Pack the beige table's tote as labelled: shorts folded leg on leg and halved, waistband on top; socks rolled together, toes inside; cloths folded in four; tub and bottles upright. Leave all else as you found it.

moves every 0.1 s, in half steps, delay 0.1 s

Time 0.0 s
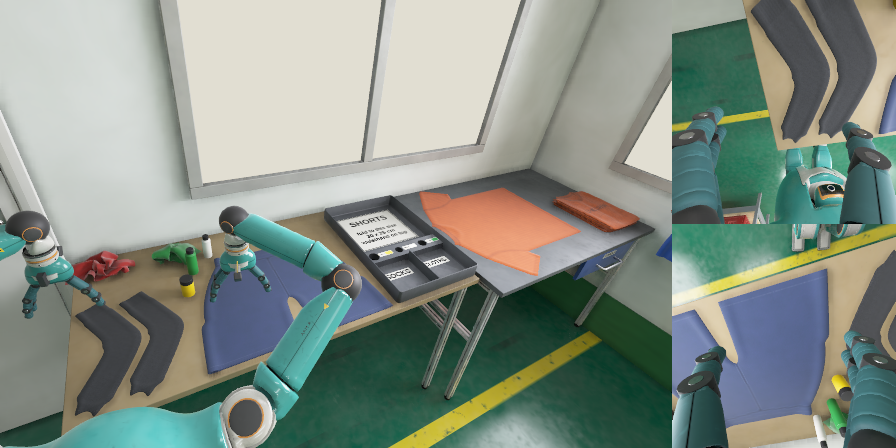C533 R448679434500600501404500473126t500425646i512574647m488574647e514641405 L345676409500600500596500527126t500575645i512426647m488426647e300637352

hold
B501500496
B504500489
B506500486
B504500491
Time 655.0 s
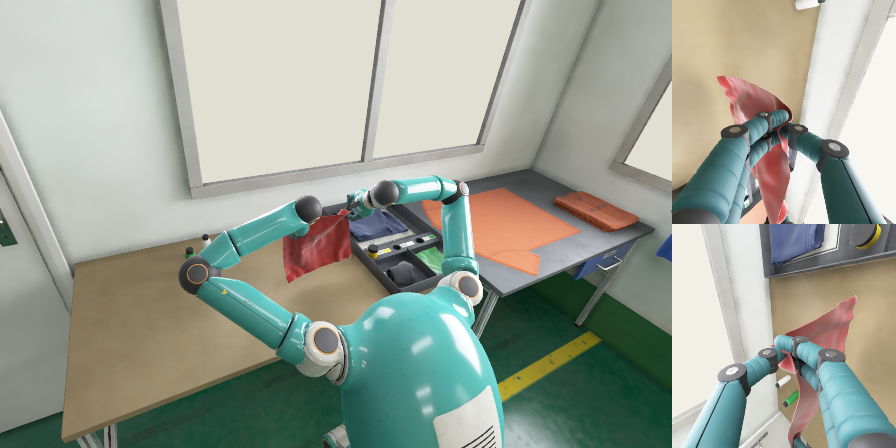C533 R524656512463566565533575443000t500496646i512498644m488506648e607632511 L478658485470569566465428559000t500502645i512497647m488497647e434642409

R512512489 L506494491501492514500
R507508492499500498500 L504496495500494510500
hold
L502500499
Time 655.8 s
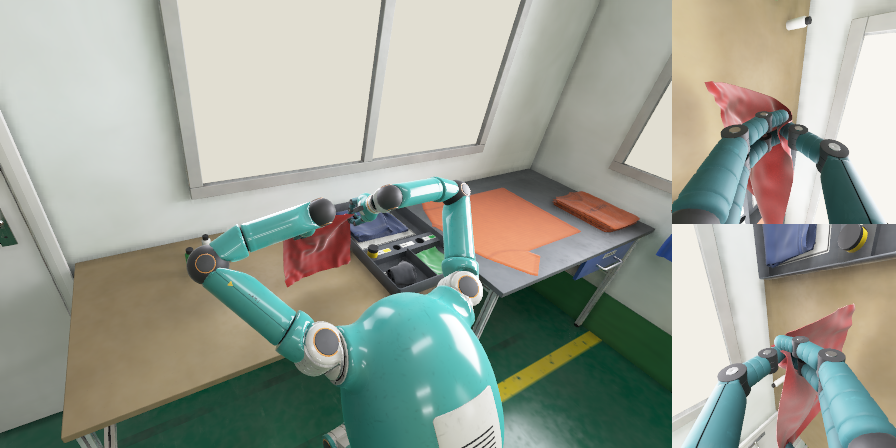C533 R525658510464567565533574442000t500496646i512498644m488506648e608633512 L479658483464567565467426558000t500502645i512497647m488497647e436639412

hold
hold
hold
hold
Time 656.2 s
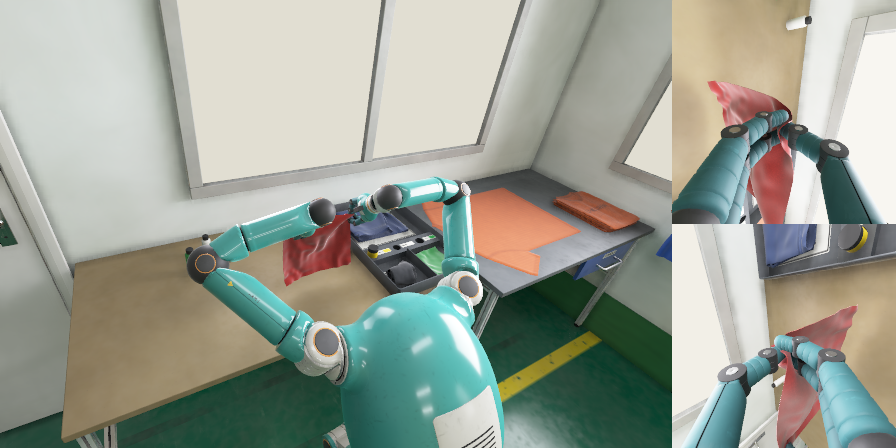C533 R525658510464567565533574442000t500496646i512498644m488506648e608633512 L479658483464567565467426558000t500502645i512497647m488497647e436639412

hold
hold
hold
hold
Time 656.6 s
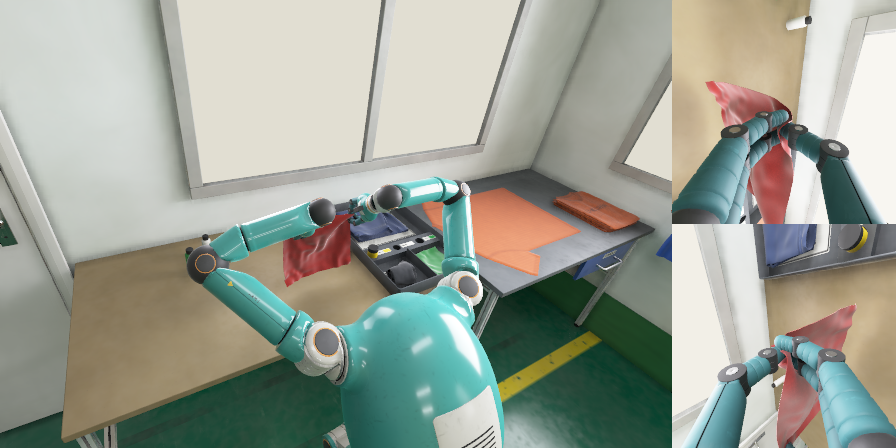C533 R525658510464567565533574442000t500496646i512498644m488506648e608633511 L479658483464567565467426558000t500502645i512497647m488497647e436639412

hold
hold
hold
R498508497 L493506498
R491516494 L488514494
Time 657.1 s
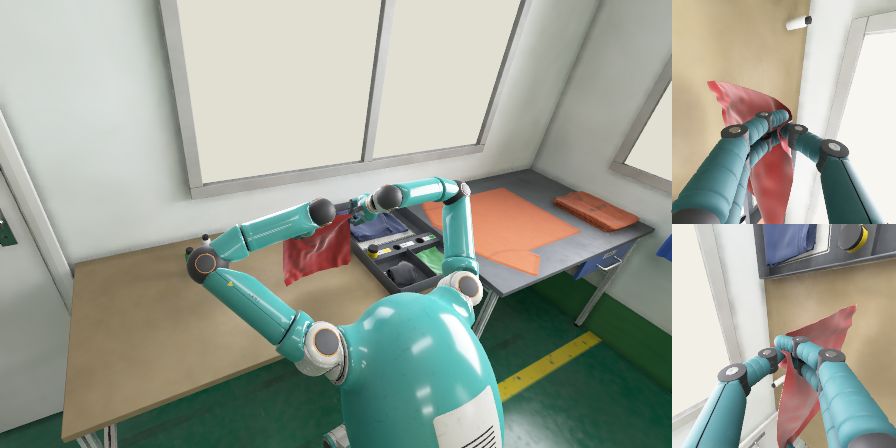C533 R525659510464567565533574442000t500496646i512498644m488506648e608633512 L478658483464567565467426558000t500502645i512497647m488497647e436639412

R485526493 L481524491
R482534493 L477530489
R484538495 L476534491500498500500
R486538501498500501500 L478536497
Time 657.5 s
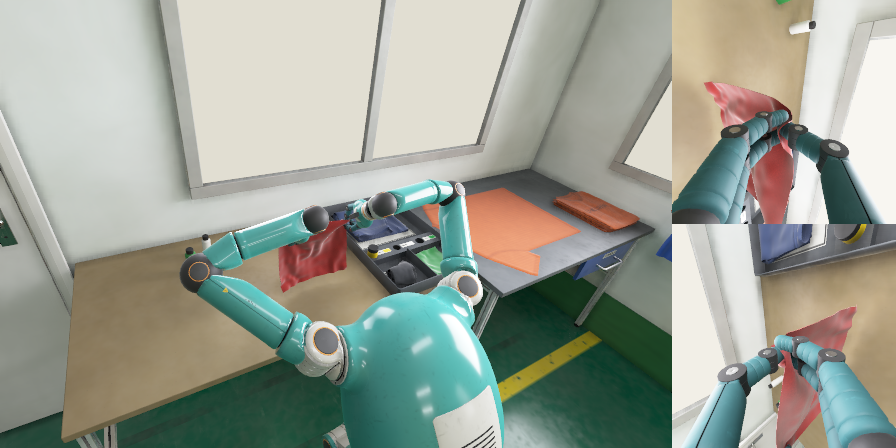C533 R521665509464567565533574442000t500496646i512498644m488506648e604635513 L473664481463567565467426558000t500502645i512497647m488497647e432643407

R486532515 L481534509
R484526526497500500500 L483530520497500500500
R482522530 L481524529
R481518531499500498500 L480518534499500498500
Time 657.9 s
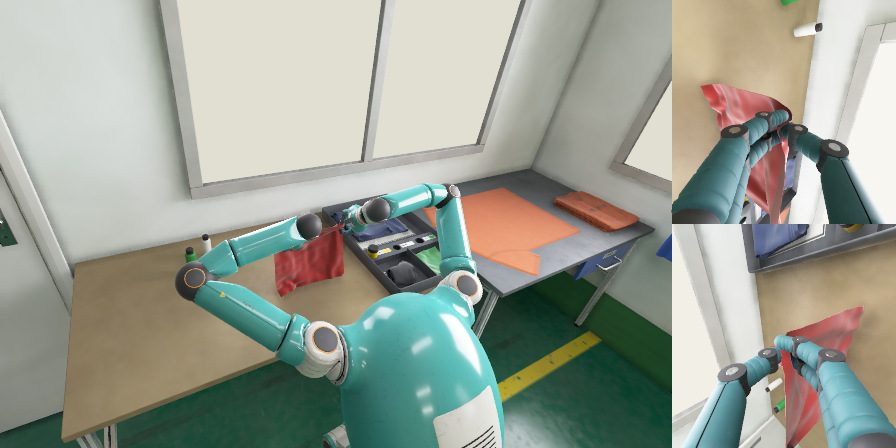C533 R517672514464568564533573441000t500496646i512498644m488506648e602639515 L469671486464568564466427559000t500502645i512497647m488497647e430647407

R480516534499498498500e498510504 L480516534499500498500
R480514534497498500500 L479516533497500500500e499508508
R480514534497500500500 L480516534497500500500e500506510
R480514534 L480516534e501506512
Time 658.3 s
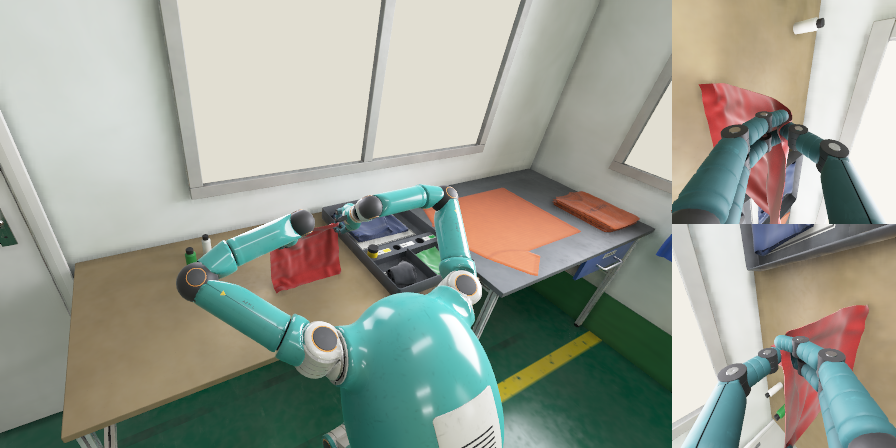C533 R514675521464569562534572440000t500496646i512498644m488506648e602641517 L465674493464569562466428560000t500502645i512497647m488497647e430650409

R480512534499500498500 L479514535
R480512534 L479512535499500498500
R479512535499500498500 L479512535
R479510535497500500500 L479512535497500500500
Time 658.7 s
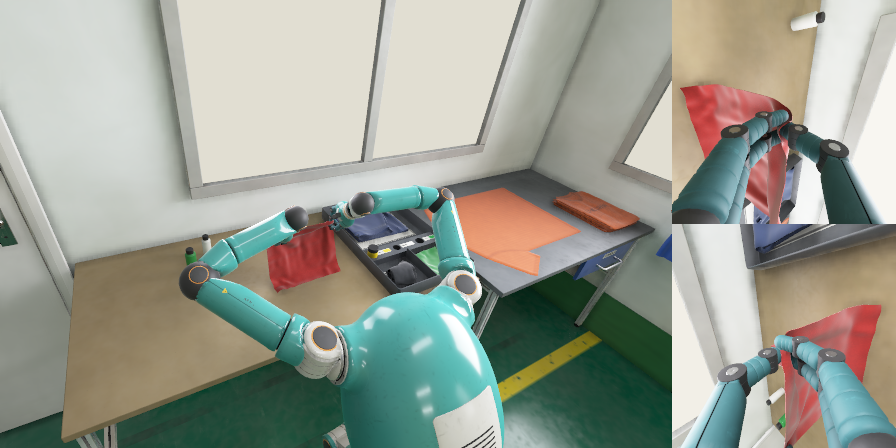C533 R509678529465571562535571439000t500496646i512498644m488506648e599644518 L461677501465570562465429561000t500502645i512497647m488497647e430652412

R480512534 L479512535
R479514533 L480514534
R481518531499500498500 L481518531499500498500
R482524530496500498500 L481522529496500498500
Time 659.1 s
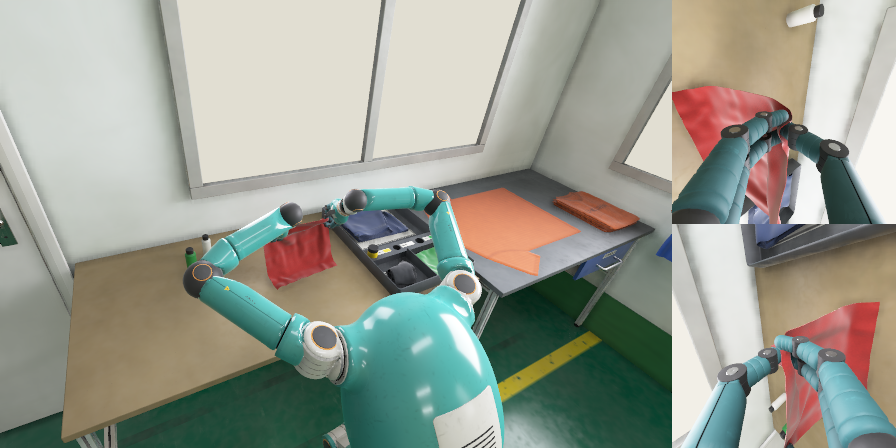C533 R504682537466572560536569437000t500496646i512498644m488506648e597647519 L456681509466572560464431563000t500502645i512497647m488497647e431655416

R484528526496500498500 L483526527
R486530525 L484532526497500500500
R487532522497500500500 L487534522496500498500
R489534518496500498500 L488534521
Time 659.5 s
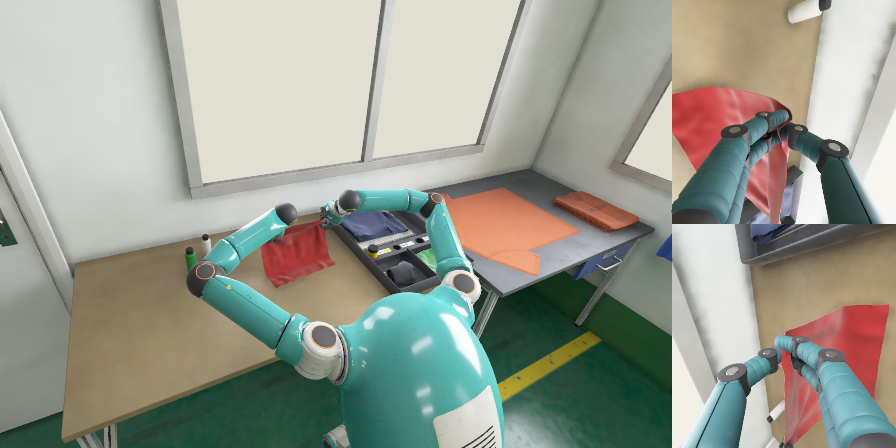C533 R501689543467574558537567435000t500496646i512498644m488506648e594651520 L453688515467574558463433565000t500502645i512497647m488497647e431658419

R490536517 L489538518499500498500
R490536517497500500500 L489538515498500497500e501510509
R491538514496500498500 L492538513496500498500
R494536512e494510502 L494536512
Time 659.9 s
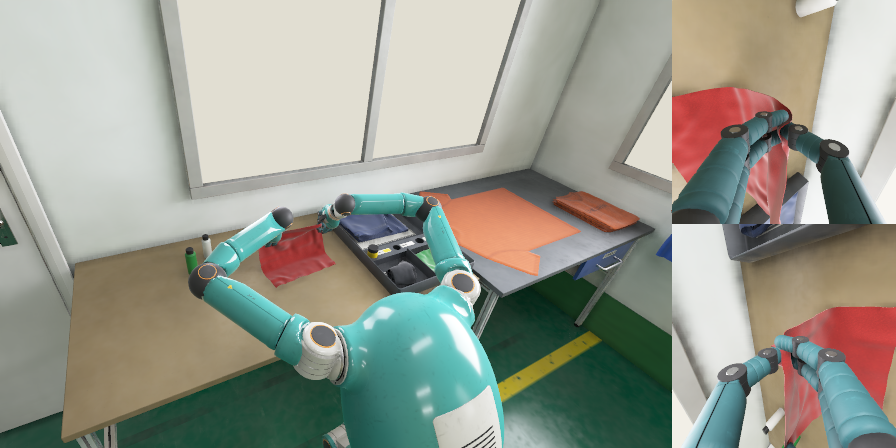C533 R499696546468576557537565434000t500496646i512498644m488506648e592656521 L451696518468576557462435566000t500502645i512497647m488497647e431661421

R496530508499500498500 L496530508
R498518504 L498518504499500498500
L498508501
hold
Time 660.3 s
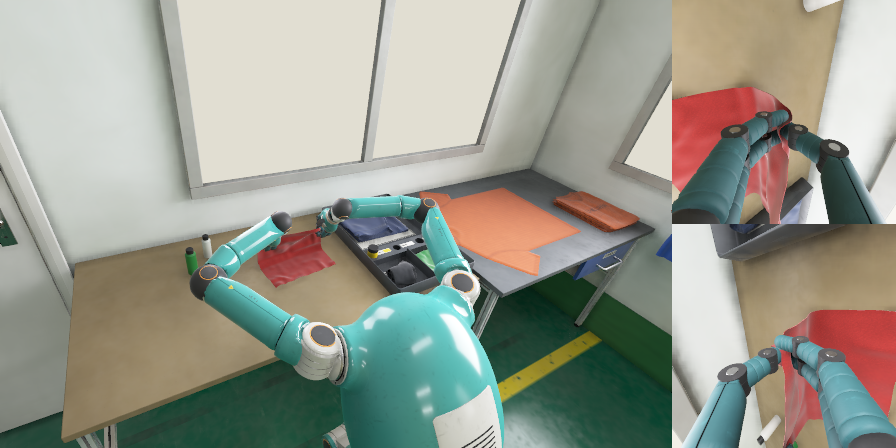C533 R499701547468576556538564434000t500496646i512498644m488506648e592657521 L450700519469577556462436567000t500502645i512497647m488497647e431663422

hold
hold
hold
R500500500
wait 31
R504502495500498500500 L504502495500498500500
R507504490 L509504489
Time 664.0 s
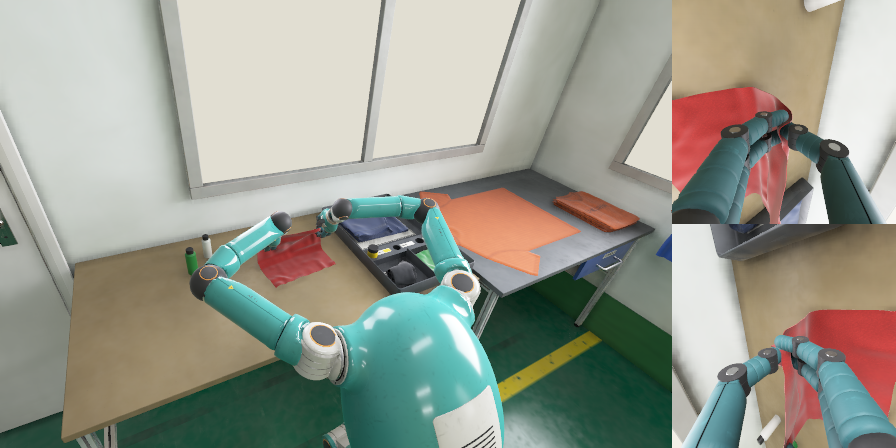C533 R499701546468576556538564434000t500496646i512498644m488506648e592657522 L450701519468577556462436566000t500502645i512497647m488497647e431663422

R512508486500496500500 L516506481500496500500
R516510481500496500500 L519510476500496500500
R516512481498496501500 L518512474498496501500
R516514481497494500500 L518512474498494501500
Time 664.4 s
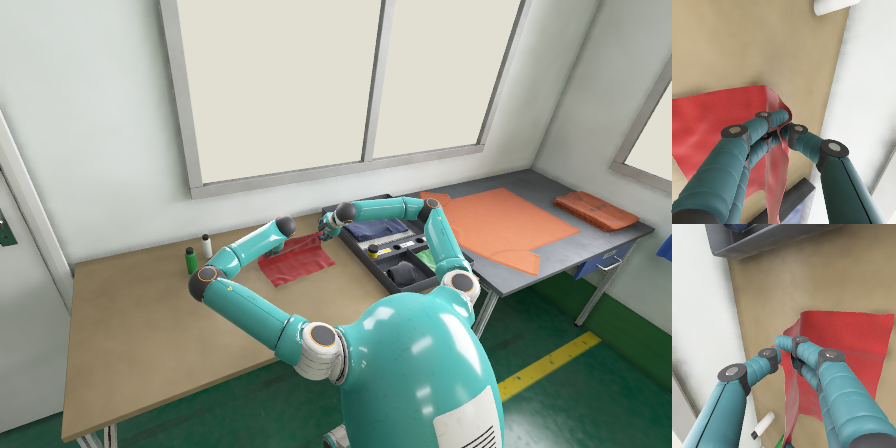C533 R502703542466576555540565435000t500496646i512498644m488506648e596658522 L454702514466576555460436565000t500502645i512497647m488497647e430663421

R515518484499494498500 L518514474
R514518482 L518516477500496500500
R513520483500498500500 L518518477500496500500
R512520486500496500500 L518520477500496500500
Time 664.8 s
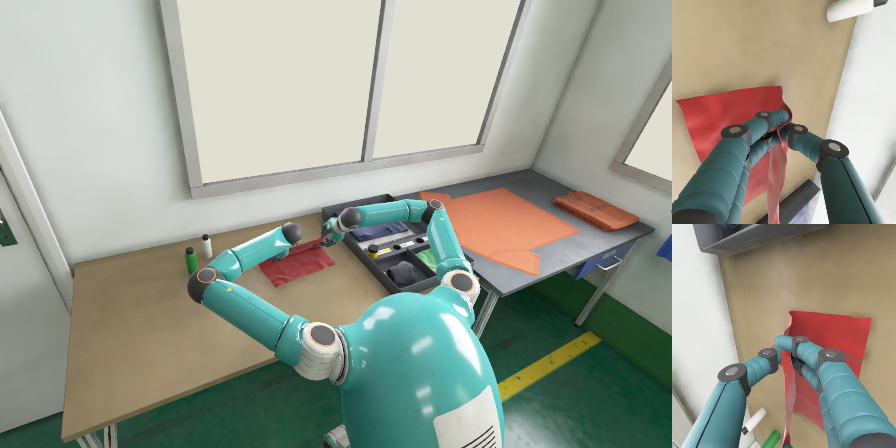C533 R505707538464577553542564436000t500496646i512498644m488506648e599659523 L458706508464576554458435564000t500501645i512497647m488497647e430664420

R512522486 L516520478e498502497
R512522486500496500500 L515522479498496501500e500498500
R511522487 L515524479
R511526487 L515524479499498498500
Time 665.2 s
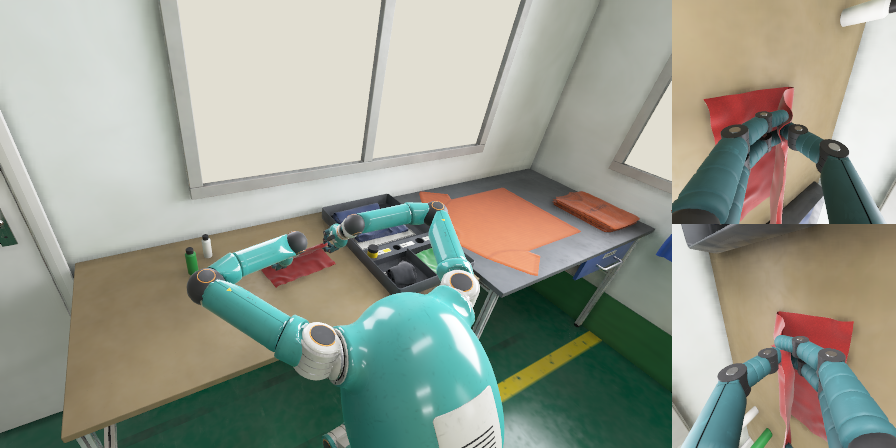C533 R508712535463577552544564437000t500496646i512498644m488506648e601662524 L461711503463576553457435563000t500501644i512497647m488497647e430665420

R508520487500498500500 L513522481500498500500
R511524487 L513526481500498500500
R511524487500498500500e506502501 L514526482
R509524489 L513526483500498500500
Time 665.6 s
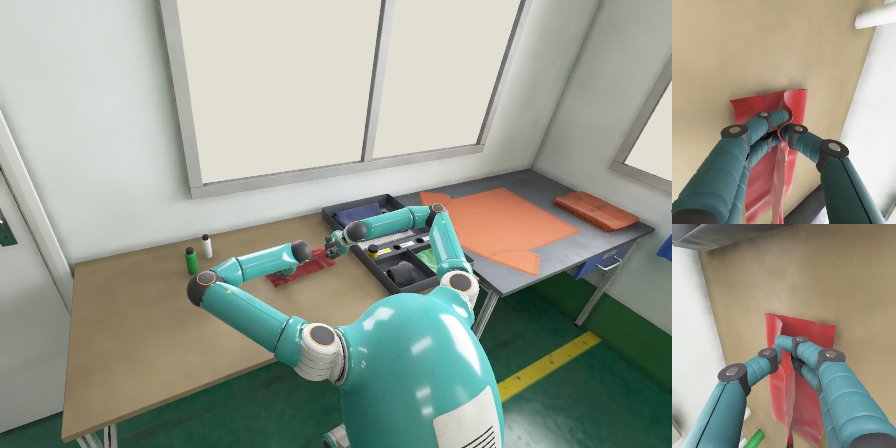C533 R510717533462577552545564438000t500496646i512498644m488506648e602663524 L464716499463576553456435562000t500501644i512497647m488497647e429667420

R509524489 L513528483
R507526490 L511528485500498500500
R506518491500498500500 L509520489
R504510495 L504512495
